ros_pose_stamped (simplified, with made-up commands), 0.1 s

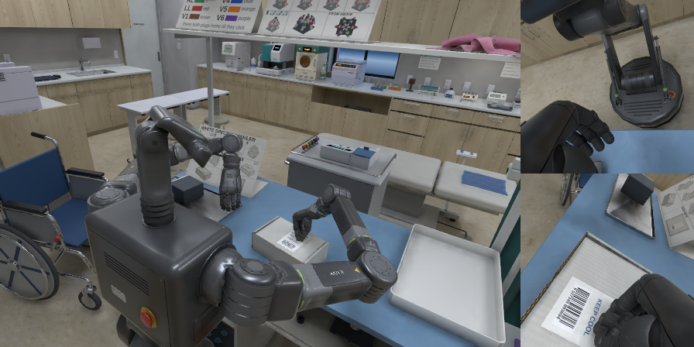R 502 -113 94, -13 -5 -99, 18 98 -7, 0, tips 15 41 124, 21 51 126, 4 48 124, -12 50 121, -27 53 109. L 417 161 183, 22 14 -97, 82 51 26, 40, tips 15 -20 125, 21 -74 125, 4 -74 126, -13 -75 122, -27 -77 109. Base. Camera -324 -454 788, 75 48 -45, 56 -83 4
right_pose: {position: {x: 0.5018, y: -0.1127, z: 0.0937}, orientation: {x: -0.091, y: -0.993, z: 0.031, w: 0.064}}
right_gripper: {position: 0.0000}
right_thumb: {thumb_x: 0.0148, thumb_y: 0.0409, thumb_z: 0.1241}
right_index: {index_x: 0.0214, index_y: 0.0507, index_z: 0.1257}
right_middle: {middle_x: 0.0042, middle_y: 0.0484, middle_z: 0.1236}
right_ring: {ring_x: -0.0123, ring_y: 0.0497, ring_z: 0.1209}
right_little: {little_x: -0.0272, little_y: 0.0527, little_z: 0.1090}
left_pose: {position: {x: 0.4165, y: 0.1613, z: 0.1832}, orientation: {x: 0.482, y: 0.866, z: 0.116, w: 0.064}}
left_gripper: {position: 0.0395}
left_thumb: {thumb_x: 0.0150, thumb_y: -0.0198, thumb_z: 0.1247}
left_index: {index_x: 0.0209, index_y: -0.0745, index_z: 0.1253}
left_middle: {middle_x: 0.0036, middle_y: -0.0742, middle_z: 0.1257}
left_ring: {ring_x: -0.0128, ring_y: -0.0748, ring_z: 0.1216}
left_little: {little_x: -0.0274, little_y: -0.0770, little_z: 0.1088}
base: {forward: 0.0000, left: 0.0000, turn_left: 0.000}

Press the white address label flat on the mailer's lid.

right_pose: {position: {x: 0.5014, y: -0.1141, z: 0.0948}, orientation: {x: -0.091, y: -0.993, z: 0.031, w: 0.064}}
right_thumb: {thumb_x: 0.0155, thumb_y: 0.0438, thumb_z: 0.1233}
right_index: {index_x: 0.0207, index_y: 0.0477, index_z: 0.1245}
right_middle: {middle_x: 0.0041, middle_y: 0.0494, middle_z: 0.1243}
right_ring: {ring_x: -0.0125, ring_y: 0.0511, ring_z: 0.1217}
right_little: {little_x: -0.0275, little_y: 0.0529, little_z: 0.1093}
left_pose: {position: {x: 0.4171, y: 0.1605, z: 0.1831}, orientation: {x: 0.482, y: 0.866, z: 0.115, w: 0.063}}
left_gripper: {position: 0.0398}
left_thumb: {thumb_x: 0.0152, thumb_y: -0.0201, thumb_z: 0.1247}
left_index: {index_x: 0.0209, index_y: -0.0746, index_z: 0.1253}
left_middle: {middle_x: 0.0036, middle_y: -0.0743, middle_z: 0.1258}
left_ring: {ring_x: -0.0128, ring_y: -0.0754, ring_z: 0.1213}
left_little: {little_x: -0.0273, little_y: -0.0772, little_z: 0.1088}
base: {forward: -0.0001, left: 0.0002, turn_left: 0.000}
